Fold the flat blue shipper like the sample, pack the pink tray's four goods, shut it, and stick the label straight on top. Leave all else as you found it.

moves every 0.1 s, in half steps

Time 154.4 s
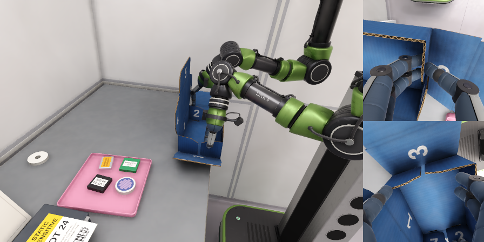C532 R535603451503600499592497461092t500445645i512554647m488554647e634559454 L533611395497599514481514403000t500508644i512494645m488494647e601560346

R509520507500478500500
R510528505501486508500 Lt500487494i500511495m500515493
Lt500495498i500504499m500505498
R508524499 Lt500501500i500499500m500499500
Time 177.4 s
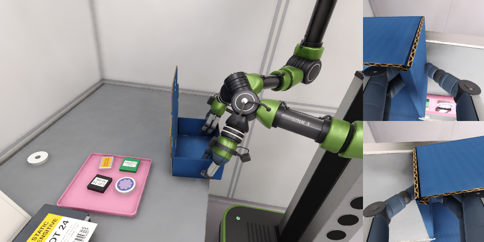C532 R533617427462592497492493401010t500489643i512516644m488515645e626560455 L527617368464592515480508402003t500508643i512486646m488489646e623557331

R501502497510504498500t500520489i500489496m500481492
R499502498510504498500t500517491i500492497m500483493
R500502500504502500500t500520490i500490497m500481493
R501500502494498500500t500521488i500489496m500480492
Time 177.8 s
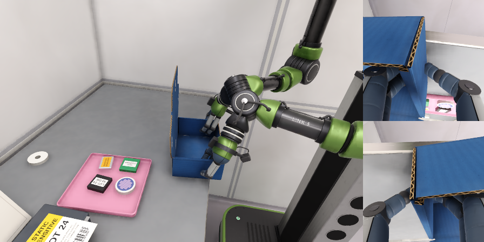C532 R533617427462593502490498400009t500489643i512515644m488515645e624560454 L527617368464592515480508402003t500508643i512486646m488489646e623557331

R501500504484494502500t500522488i500488497m500479492
R501498504477492502500
R500498504475490503500t500520489i500491497m500481492
R499496503475490503500i500492497m500482492
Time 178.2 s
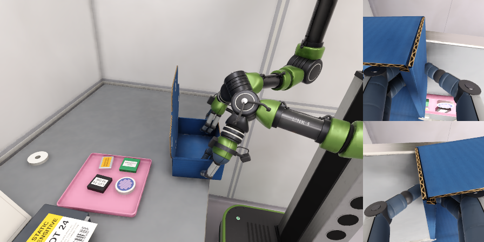C532 R533617427462592493494490401004t500492642i512512644m488512645e629560456 L527617368464592515480508402003t500508643i512486646m488489646e623557331

R499496503475490503500t500520489i500490496m500480491
R501496502475490503500
Rm500479491
R501498497500502500500
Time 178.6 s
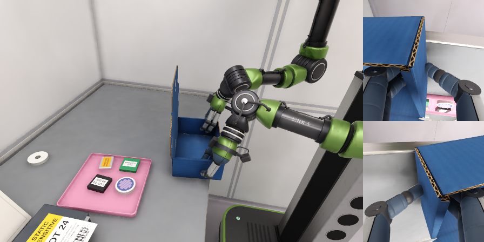C532 R533617427462589477500475403003t500493641i512513644m488513646e633559458 L527617368464592515480508402003t500508643i512487646m488489646e623557331

R500502496519508499500
R499502492531514497500
R500502494531512497500
R500500494521510498500
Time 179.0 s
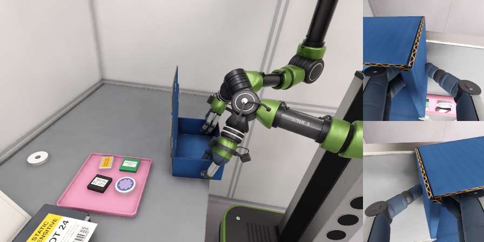C532 R533617427462592490495487401003t500492642i512513644m488513646e629559456 L527617368464592515480508402003t500508643i512487646m488489646e623557331

hold
hold
hold
R499498498502500499500
hold
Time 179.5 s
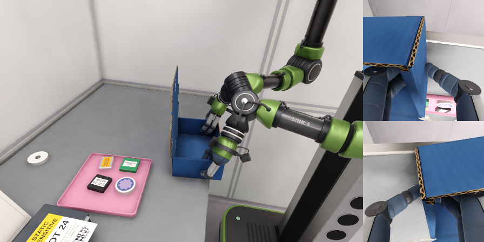C532 R533617427462592495493491401003t500492642i512512644m488513646e627560456 L527617368464592515480508402003t500508643i512487646m488489646e623557331

hold
Rt500518491i500491497m500480491 Lt500484492i500516493m500521489
Rt500513494i500495499m500484493 Lt500494498i500506498m500508497
Rt500509496i500499500m500487495 Lt500501500i500499500m500499500
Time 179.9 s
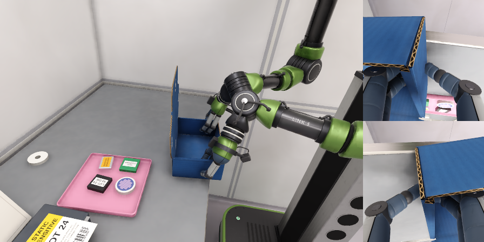C532 R533617427462592495493492401004t500491642i512512645m488513646e627560456 L527617368464592515480508402004t500509643i512486646m488489646e623557331

Rt500508497i500501500m500489496 Lt500502500i500498500m500498500
Rt500506498i500502501m500491497 Lt500503500i500497500m500497500
Rt500505499m500492497 Lt500503500i500496500m500496500
Rt500505498i500502500 Lt500513501i500490500m500489500
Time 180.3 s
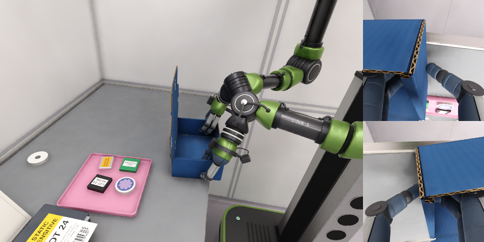C532 R533617427462592495493492401006t500491643i512514645m488513646e627560456 L527618368465592514480508402013t500513643i512482646m488484646e623557331

Rt500506498i500497499 L503498501t500514502i500492500
hold
Rt500505498
Ri500499499m500492497 Lm500498500
Ri500499500
hold
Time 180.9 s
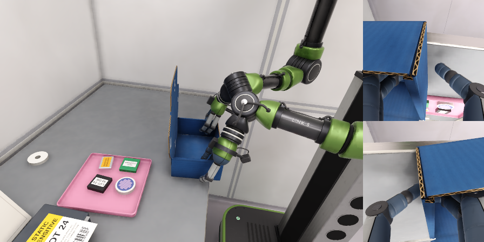C532 R533617427462592495493492401006t500491643i512514645m488513646e627560456 L527618368465592514480508402034t500526645i512475646m488475646e623557331

Rt500504499
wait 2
Rt500505498 L502496499
L501466502500496500500
L499428503500490500500
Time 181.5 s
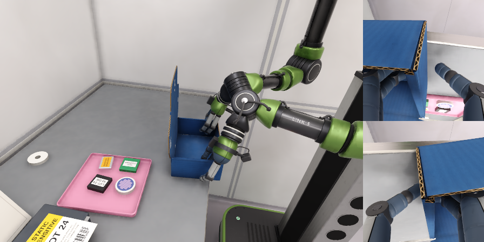C532 R533617427462592495493492401006t500491643i512514645m488513646e627560456 L527616368465592514481508402034t500526645i512475646m488475646e623557331

L496398506501484502500
L497390510503482501500
L495412526513490499500
L493440548526502496500t500498500i500503500m500503500
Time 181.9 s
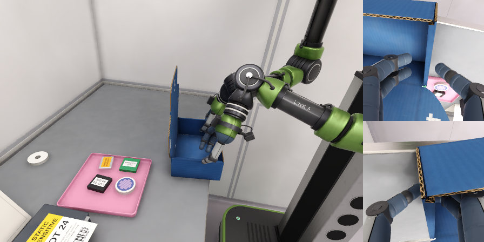C532 R533617427462592495493492401006t500491643i512514645m488513646e627560456 L526600371463592515489511401034t500526645i512475646m488475646e620557332

L488466569537512496500t500496500i500504500m500504500
L486482585541520495500i500504500m500504500
L487490598542524492500t500496500i500504500m500504500
L484496607541528490500t500496500i500504500m500504500
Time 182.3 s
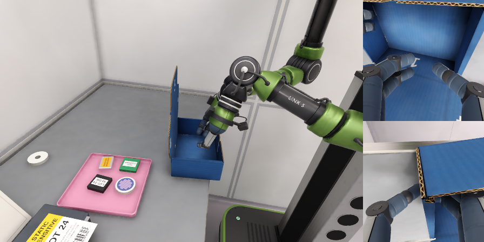C532 R533617427462592495493492401006t500491643i512514645m488513646e627560456 L524597385469587538480533408024t500521645i512480646m488480646e617558335

L484500614541530490500t500496500i500504500m500504500
L486500617539530491500t500496500i500504500m500504500
L486502617539532489500t500496500i500504500m500504500
L486500617539532489500t500496500i500504500m500504500
